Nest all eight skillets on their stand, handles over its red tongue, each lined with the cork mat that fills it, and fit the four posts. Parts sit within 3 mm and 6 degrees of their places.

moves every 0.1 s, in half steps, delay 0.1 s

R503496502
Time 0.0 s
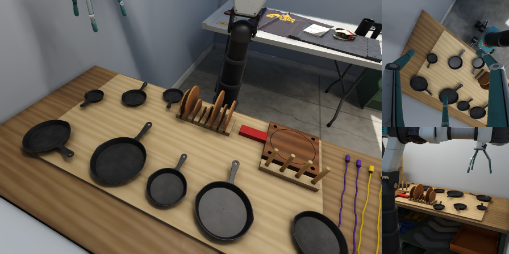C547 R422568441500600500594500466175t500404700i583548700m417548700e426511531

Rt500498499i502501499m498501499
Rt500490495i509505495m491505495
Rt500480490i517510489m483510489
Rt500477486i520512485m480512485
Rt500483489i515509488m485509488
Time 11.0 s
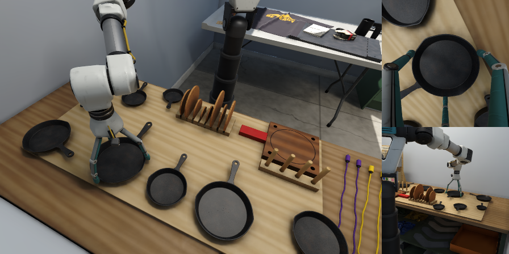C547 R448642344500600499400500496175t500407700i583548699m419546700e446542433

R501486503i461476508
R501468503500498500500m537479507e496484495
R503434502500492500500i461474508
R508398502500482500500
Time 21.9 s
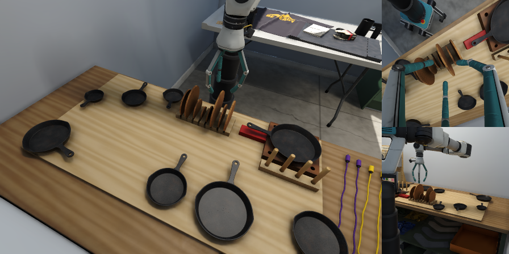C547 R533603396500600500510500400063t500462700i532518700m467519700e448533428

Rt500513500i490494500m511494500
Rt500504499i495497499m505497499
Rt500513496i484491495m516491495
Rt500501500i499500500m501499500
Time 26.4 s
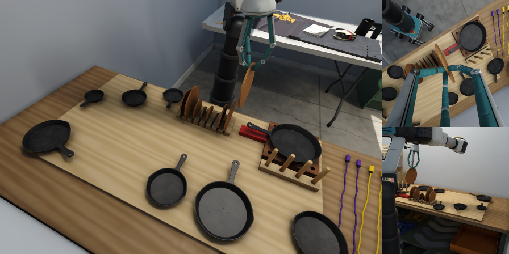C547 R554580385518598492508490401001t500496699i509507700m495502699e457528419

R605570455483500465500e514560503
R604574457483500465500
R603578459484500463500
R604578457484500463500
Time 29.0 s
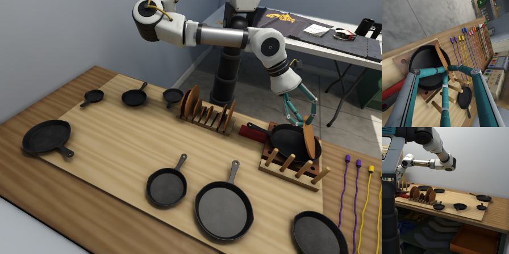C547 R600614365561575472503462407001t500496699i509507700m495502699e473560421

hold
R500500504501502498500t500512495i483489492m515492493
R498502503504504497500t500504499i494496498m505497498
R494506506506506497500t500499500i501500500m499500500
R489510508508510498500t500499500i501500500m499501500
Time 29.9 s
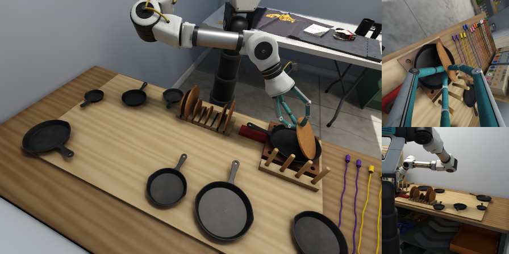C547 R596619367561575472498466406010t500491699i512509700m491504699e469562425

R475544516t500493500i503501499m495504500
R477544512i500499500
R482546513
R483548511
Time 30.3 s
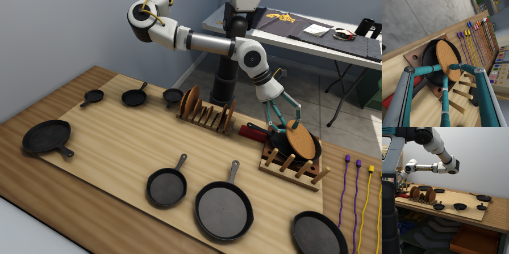C547 R592626369561574472498467406020t500484699i515509700m486508699e466565429

R485546510
R485540510
R480522512
R473498515
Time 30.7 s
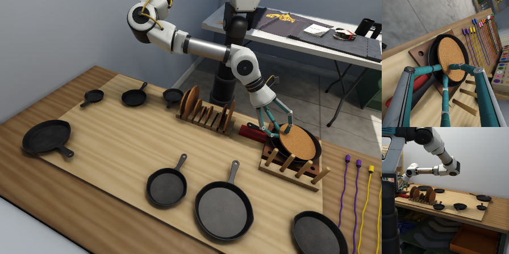C547 R589633370561574472498467406020t500484699i515509700m486508699e465567432

R471468516
R474442518e461460501
R479434513
R485436510
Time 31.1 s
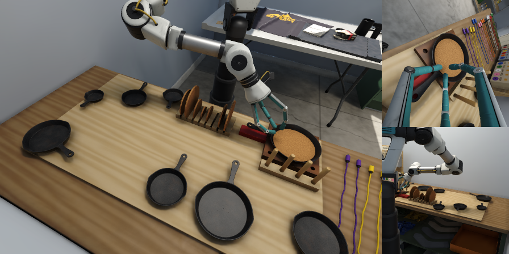C547 R585626372561574472497466406020t500484699i515509700m486508699e459562433

R492456507
hold
hold
hold
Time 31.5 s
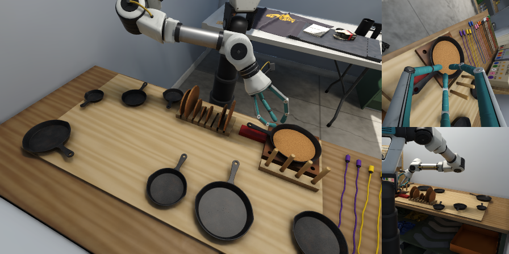C547 R583621373561574472497467406020t500484699i515509700m486508699e457560433

hold
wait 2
R497486501501506503500t500494500i505503500m494503500
R489474496503514506500t500488500i510505500m489506500
R468470484505526512500t500484500i514508500m486508500
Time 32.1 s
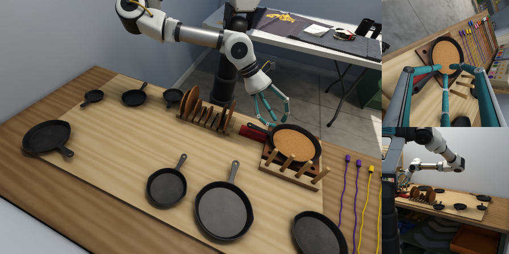C547 R583620373559575471495467406032t500477699i520511700m481511699e457559432

R446474470507534516500t500484500i515508500m485509500
R428486460510540519500t500484500i515509500m485509500
R421494454513544518500t500484500i515508500m485509500
R415502451513546518500t500483500i515509500m485509500
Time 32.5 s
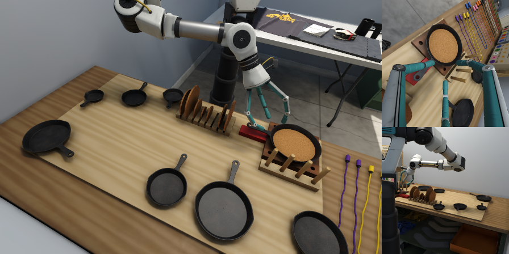C547 R572617366546582464479471407077t500455699i539522700m461522699e457558432

R415508451514546517500t500483500i515509500m485508500e495482493
R415510451514546517500t500483500i515509499m485508500
R416512449516546516500t500484500i514508499m485508500
R416514449517546514500t500484500i514508500m485509500
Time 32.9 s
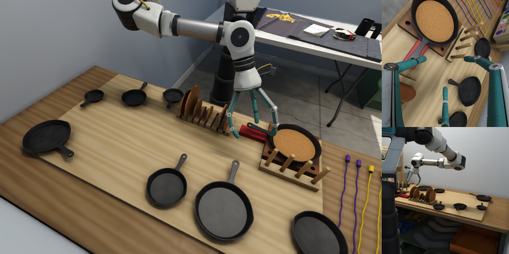C547 R556620358528588462458476413122t500432699i558534699m441533700e457555430

R416514449518546512500t500484500i515508500m486509500
R416516449518546512500t500484500i515509500m486509500
R416516449519546511500t500484500i514508500m486508500
R416516449520546509500t500485498i513508498m486507498
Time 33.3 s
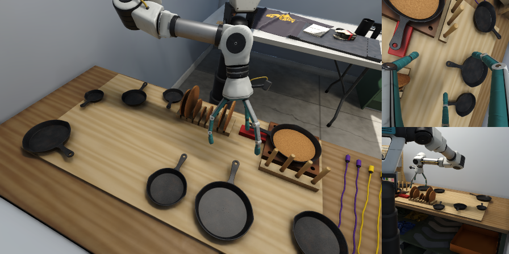C547 R540624348512594467436482425174t500406699i581547699m419547700e458554428

R414514448521546507500e516486479
R414514448521546507500m496502498e517486477
R413514447522546505500e520486477
R413516447521546503500
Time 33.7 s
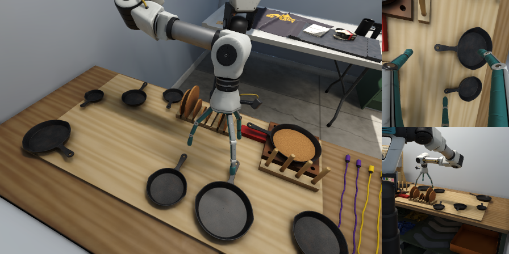C547 R526626341502597476421487440175t500400698i586550698m413550697e461553424

R413516447522546501500
R413516447521546500500
R413516447522546498500
R413516447520546497500
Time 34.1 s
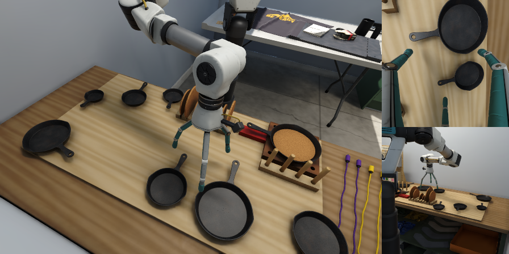C547 R510630331498600490407495464175t500400698i586550698m413550697e466551420

R414514448518544496500
R428512458515536497500
R446508470511528497500
R468504484506516497500
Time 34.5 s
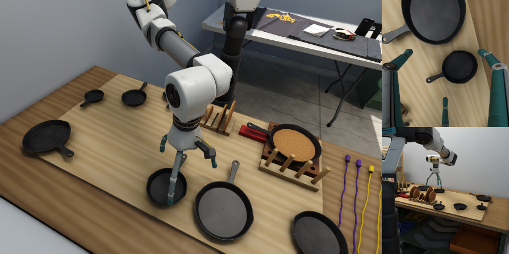C547 R499633325499600499402499482175t500400698i586550698m413550697e474550415

hold
hold
hold
hold
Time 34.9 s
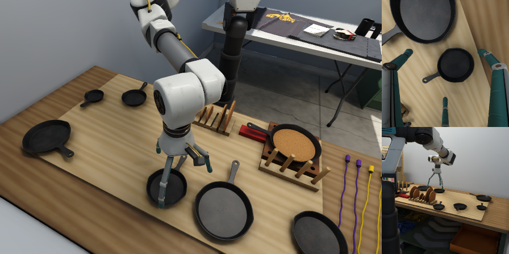C547 R497633324500600500401500485175t500400698i586550698m413550697e475550414

B501501500
B506506500
B515516501
B524528501
B532537500
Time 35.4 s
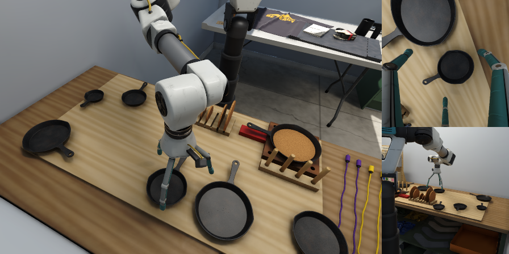C547 R501633321501600500401501485175t500400698i586550698m413550697e483550409

B537542500
B539543501
B536539501
B530531501
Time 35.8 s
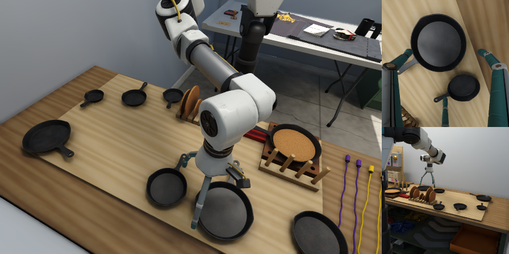C547 R525633309500600500401500484175t500400698i586550698m413550697e504550397

B521521501
B510510501
hold
hold
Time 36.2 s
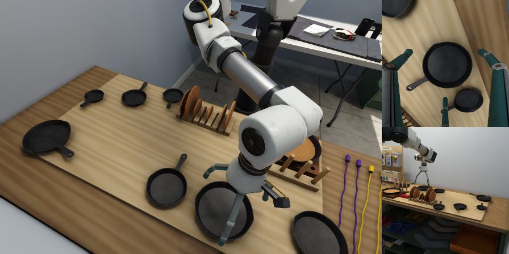C547 R534633303500600500401500484175t500400698i586550698m413550697e511550393

hold
hold
hold
hold
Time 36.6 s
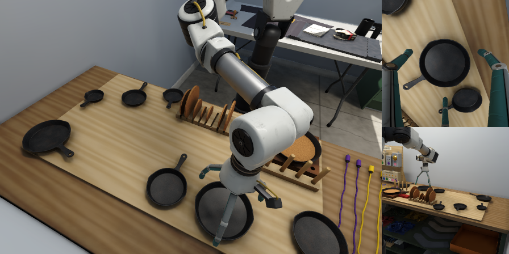C547 R532633303501600500401501484175t500400698i586550698m413550697e510550393

hold
hold
hold
hold
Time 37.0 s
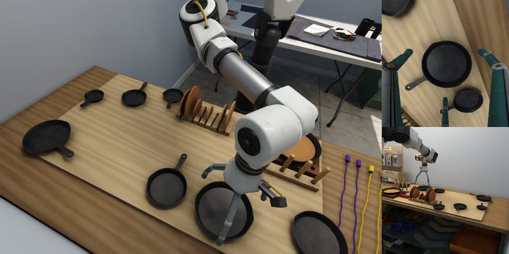C547 R533633303500600500401500484175t500400698i586550698m413550697e511550393

R497508505
R494520506499502502500
R493534508
R496542507
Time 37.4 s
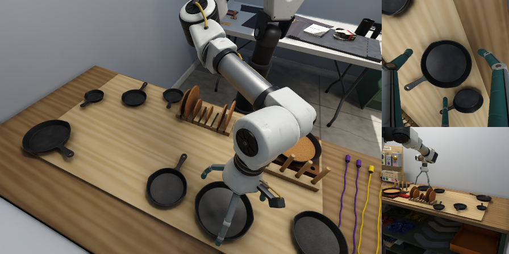C547 R532635304500600500401500485175t500400698i586550698m413550697e511551393

R497540505
R500534504
R501522503
R503510504
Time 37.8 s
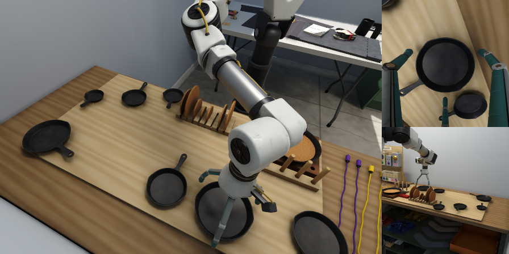C547 R531642304499600500401499485175t500400698i586550698m413550697e513553394

hold
hold
hold
hold
hold
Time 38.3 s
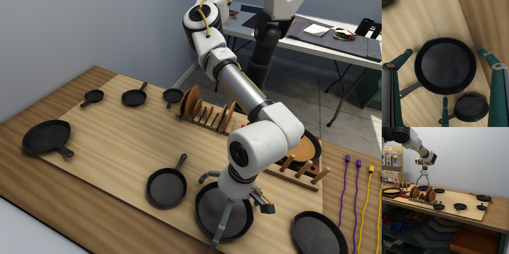C547 R532643304499600500401499485175t500400698i586550698m413550697e513553394

R503494504
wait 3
Rt500503501i498499501m502499501
R503496504t500508502i493496502m507497502
Rt500511502i490494502m510495502
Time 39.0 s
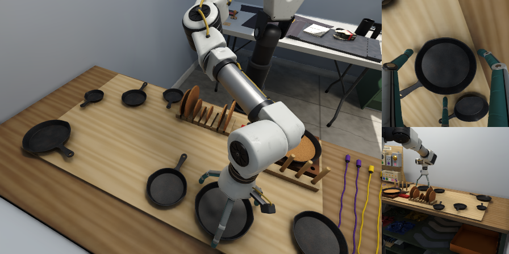C547 R532642304499600500401499485175t500404699i584548699m416549698e513553394

Rt500510501i491495501
Rt500505500i496497500m505497501
Rt500504500i501500500m505497500
Rt500499500
Rt500505501i492496502m505497502
Rt500515503i479488504m517490505
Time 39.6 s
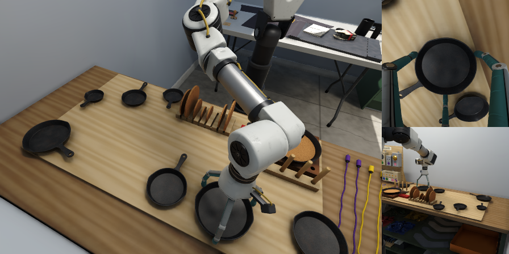C547 R532642304499600500401499485163t500413699i578545699m425544699e513553394

Rt500525504i467481505m531482505
R503494504t500528503i465479504m536480504
R501478503
R501456503500496500500t500526503i464479504
R503424506498482499500m533480504
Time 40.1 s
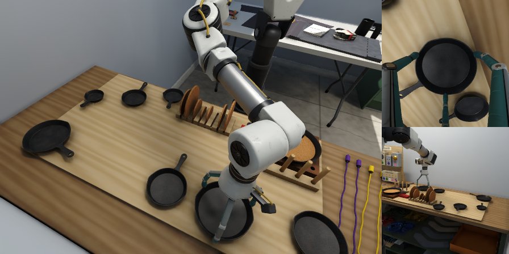C547 R532642304499600500401499485159t500416700i576544699m426544700e512553394

R510398510498468499500
R520382522500458500500e460458503
R532380534500452500500e460456503
R546388549500450500500e458460506
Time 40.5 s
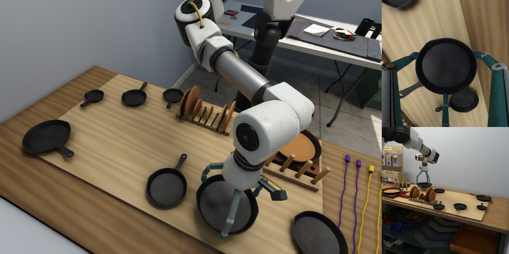C547 R533627305500600499405500469159t500416700i576544700m426544700e505547395

R561404563502448501500
R571422574502448501500
R579438580502448501500
R583454585503448499500
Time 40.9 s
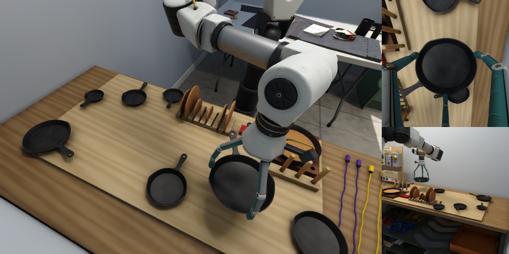C547 R543613315499600499418499443159t500416700i576544700m426544700e499544397

R587464590503448499500
R589474591503448499500
R588478592502448501500
R589482591500448500500
